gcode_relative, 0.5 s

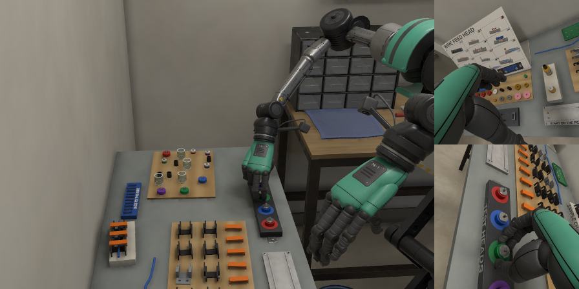R 376 -357 34, 0 0 -100, 70 71 0, 22, tips 14 28 125, 24 66 126, 5 65 126, -10 43 56, -22 42 51. L 564 191 321, 0 0 -100, -100 0 0, 96, tips 15 12 123, 21 -106 124, 4 -106 125, -13 -107 122, -28 -104 102. Base. Camera 1029 693 827, -39 -79 -47, -90 44 0

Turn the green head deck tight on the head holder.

T1 G91 G1 X0.3 Y1.1 Z0.0 A-0.2 B0.2 C53.2 S29.4
T1 M100 (thumb) 0.9 -3.6 0.0
T1 M100 (index) 0.0 1.5 0.0
T1 M100 (middle) 1.0 4.7 0.1
T1 M100 (ring) 0.2 -4.1 7.9
T1 M100 (little) 0.2 -1.3 5.0
